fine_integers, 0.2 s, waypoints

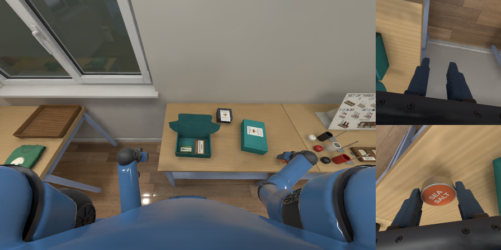R 396 -649 60, 29 -18 -94, 53 85 0, 57. L 374 264 163, 35 1 -94, 0 100 1, 31. Base. Head 0 55. Camera 102 0 889, 57 0 -82, 0 -100 0
39566,-64886,6021,7764,26893,-1340,5698,37446,26395,16288,86,27864,189,3125,0,0,0,14,9614

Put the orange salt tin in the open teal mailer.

39551,-64797,6119,7752,26903,-1323,5493,37444,26393,16282,86,27864,186,3125,-12,-3,-6,10,9615
